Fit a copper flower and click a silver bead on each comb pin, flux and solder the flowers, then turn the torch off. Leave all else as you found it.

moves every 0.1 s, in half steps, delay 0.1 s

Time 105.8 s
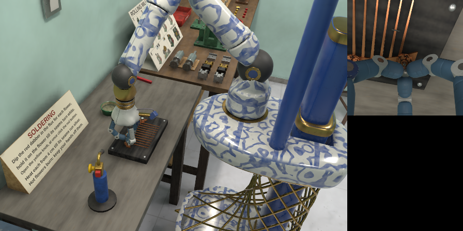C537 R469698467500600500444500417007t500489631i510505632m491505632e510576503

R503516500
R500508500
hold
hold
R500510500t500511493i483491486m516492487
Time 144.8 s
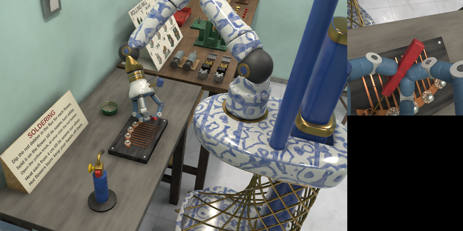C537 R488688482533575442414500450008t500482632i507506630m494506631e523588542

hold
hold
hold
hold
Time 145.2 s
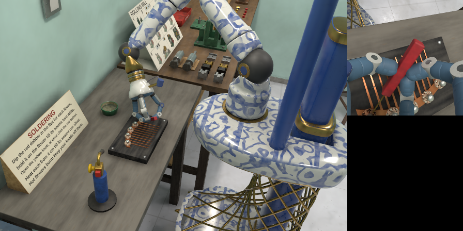C537 R488688482533575442414500450008t500482632i507506630m495506631e523588542

hold
hold
hold
hold
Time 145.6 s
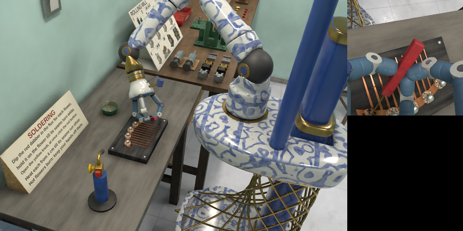C537 R488688482533575442414500450008t500482632i507506630m495506631e523588542

hold
hold
hold
hold
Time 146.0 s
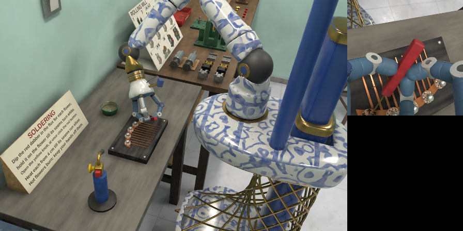C537 R488688482533575442414500450008t500482632i507506630m495506631e523588542

hold
hold
hold
hold
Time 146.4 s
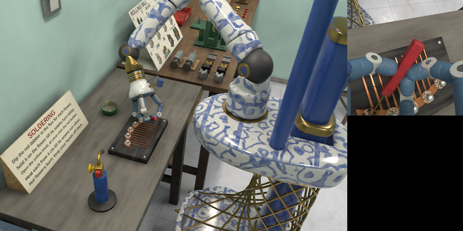C537 R488688482533575442414500450008t500482632i507506630m495506631e523588542

hold
hold
hold
hold
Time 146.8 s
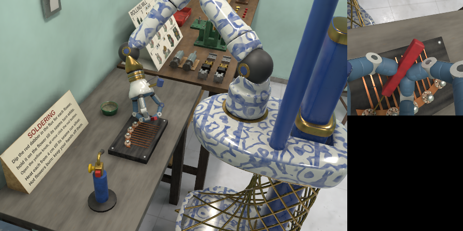C537 R488688482533575442414500450008t500482632i507506630m495506631e523588542

hold
R502480496
R503462500
R498472533507494505500
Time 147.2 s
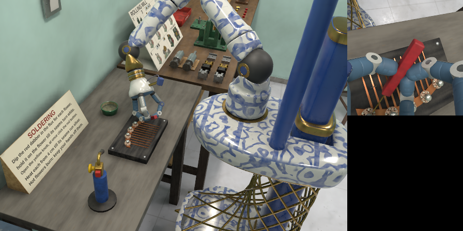C537 R488684482533575442414500450008t500482632i507506630m494506631e525585541

R490494570510488510500
R485510592513484513500e515500511
R485518601517482514500e513504513
R484520604517482514500
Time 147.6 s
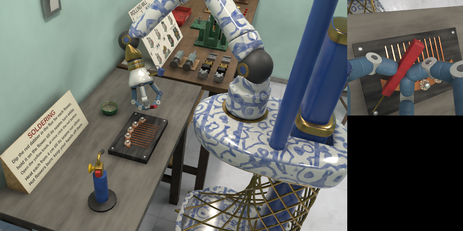C537 R486685500532583453419498441008t500482632i507506630m494506631e528584543

R484522604517482514500
R483522605517482514500
R484522606518482516500
R484522606518482516500
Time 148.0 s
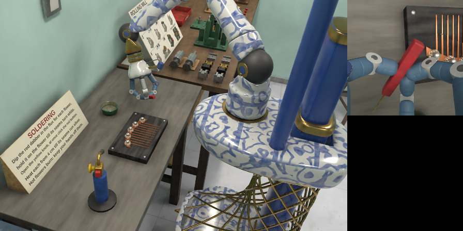C537 R483690523528590467428497431008t500482632i507506630m494506631e530585546

R484522606518482516500
R484522604517482517500
R486524605515482519500
R486524605515482519500
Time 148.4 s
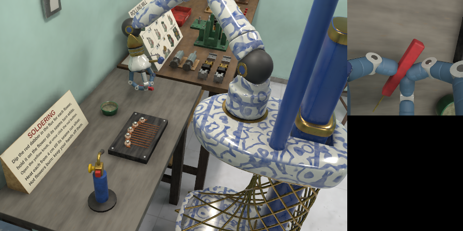C537 R480695545520596481438497422008t500482632i507506630m494506631e532588549

R484522606515482519500e516520526
R484522606515482519500e517524527
R484524604515482519500e516524526
R487532591514484517500
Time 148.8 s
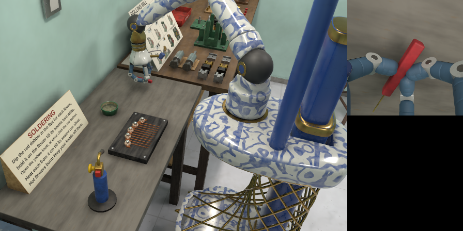C537 R476699568509599493449499414008t500482632i507506630m494506631e536593555

R489538574511488514500
R492538543508492509500
R496532514
R500520500
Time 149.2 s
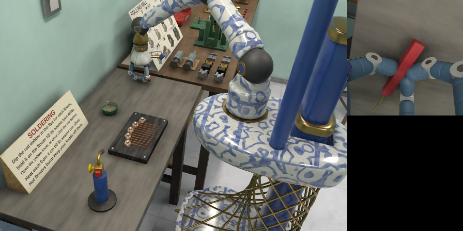C537 R475706579503600498455500411008t500482632i507506630m494506631e536598558

hold
hold
hold
R500500500500502500500t500506497i497497497m504496496
Rt500502499i499499499m501498499
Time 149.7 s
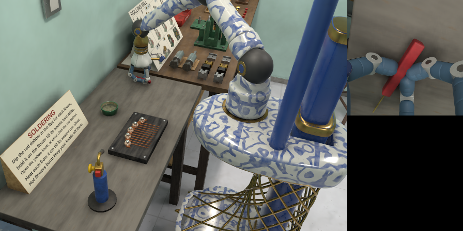C537 R475708579503600499455500411008t500482632i507506630m495506631e536599558

Rt500499500i501500500m499500500
Rt500498500i501501500m499501500
Rt500498500i502501500m498501500
R500496500t500498500i502501500m498501500
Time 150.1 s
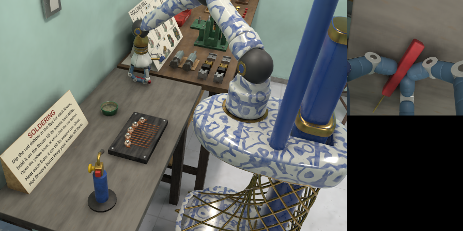C537 R475708579503600499454500411011t500480632i508507631m493507631e535599558

R500478500t500494500i507503500m493503500
R497456497500498500500t500490500i513506501m486506501
R490438482500494500500t500488503i517508502m482508502
R481430461500490500500t500488508i518509509m481509508
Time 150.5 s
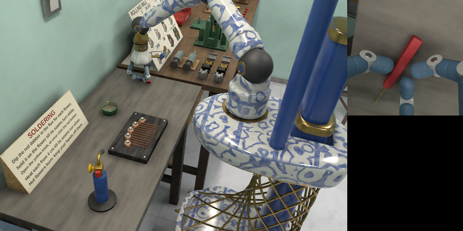C537 R474702578503600499455500411030t500472633i517511631m484511632e537594556

R467442434500484500500t500483513i517509514m482509514
R457462416500480500500t500484510i515508512m484508512e481476471
R454474406500478500500t500491506i509505507
R454476406498478501500t500498501
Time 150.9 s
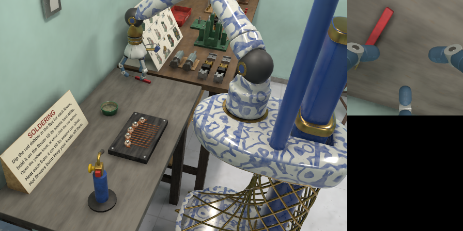C537 R467691563503600500466501406075t500453646i538522645m462522646e533587550

R452476404498478501500t500501500
R452478404500478500500
R452478404500478500500
R452476404500478500500
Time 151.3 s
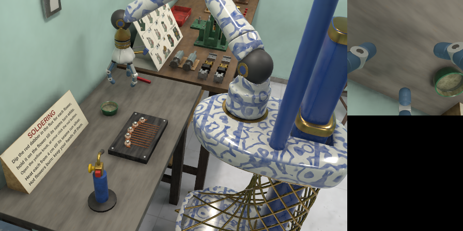C537 R456686543502600500482501402078t500453647i541524647m459523647e525585542

R452476407498478501500e462506469
R451478406498478501500
R454478406500478500500
R454476403500478500500
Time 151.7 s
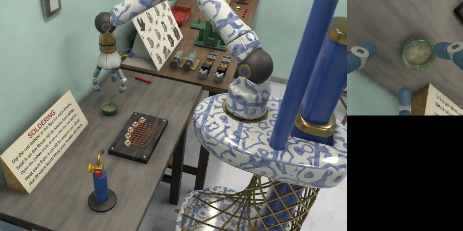C537 R446681523502600500499500400078t500453647i541524647m459523647e516586534

R461476402498478501500
R469476399498476501500
R479476396498476501500
R489476395500476500500e476502458
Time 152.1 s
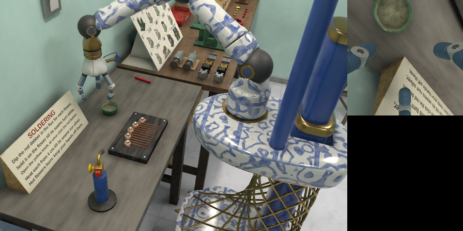C537 R438676501502600500516500401078t500453647i541524647m459523647e509587523

R501476398500478500500
R510476396498478501500
R518476397498476501500
R525476399498478501500
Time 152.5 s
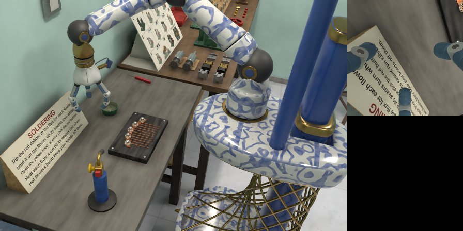C537 R438671479501600501532500405078t500453647i541524647m459523647e506585514

R528476399500478500500
R528476396500478500500
R527476397498478501500e492498455
R527478400498478501500
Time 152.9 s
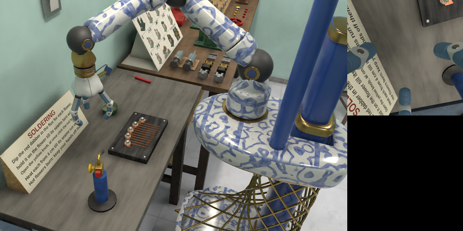C537 R444666456501600501548501412078t500453647i541524647m459523647e505583504

R528478399500478500500
R528476396500478500500
R528476399497478500500
R528478399497478500500
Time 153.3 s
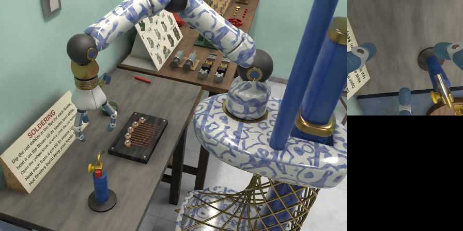C537 R450661435500600501561501421078t500453647i541524647m459523647e503584492

R526478403500478500500
R524480410500480500500
R520484429498484501500
R513490453498490501500
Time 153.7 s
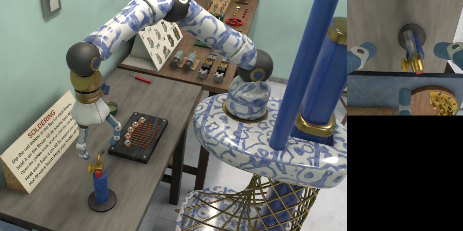C537 R455657415501600501573500431078t500453647i541524647m459523647e502586479

R507494476
hold
hold
hold
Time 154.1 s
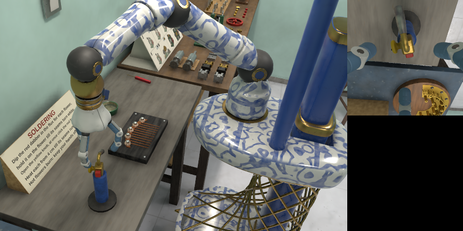C537 R456655410500600500575500433078t500453647i541524647m459523647e502586476

R503516500e492508506
R506534501
R504550502
R504560502
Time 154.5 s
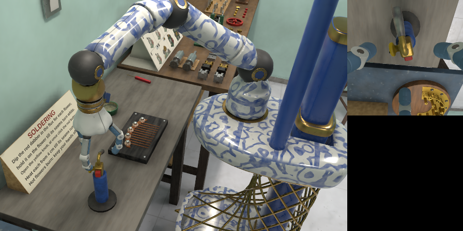C537 R457659410500600500575500433078t500453647i541524647m459523647e501588477

R501566502498502501500
R500568500
R501560502
R503552500499500498500
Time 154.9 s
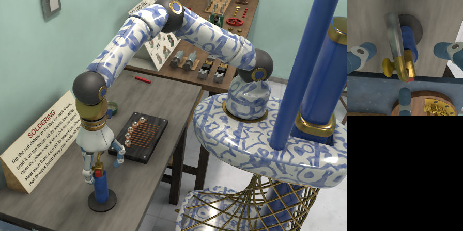C537 R457673410500600500574500433078t500453647i541524647m459523647e499592478

R500540500
R500528500
R500514500
hold
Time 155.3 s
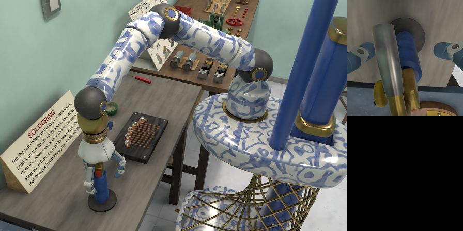C537 R457682410500600500574500433078t500453647i541523647m459523647e497595477

hold
hold
Rt500505497i496497497m505498497
hold
Rt500505497i496497496m505498496
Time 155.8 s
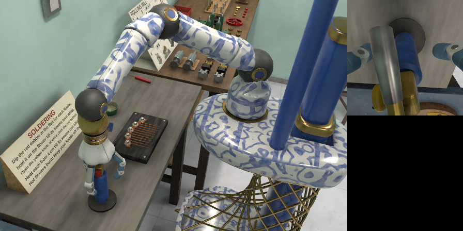C537 R457683410500600500574500433070t500457645i537521645m463521644e496596477

Rt500506494i495497494m505497494
Ri495498494m504497494
Rt500505494i496498494m504498494
Rt500503496i496498494m504498494
